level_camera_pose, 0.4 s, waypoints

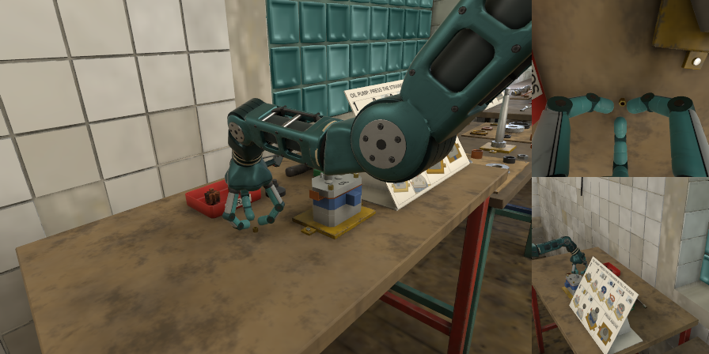R -52 329 619, 0 100 0, 29 0 -96, 22, tips 0 -20 136, 17 10 136, -17 10 136. Base. Camera 346, -3 34 94, 100 8 0
R487582405500600500529500404022t500500500i500500500m500500500 B500500500

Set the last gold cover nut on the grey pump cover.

R488585404500600500536500407023i501500500
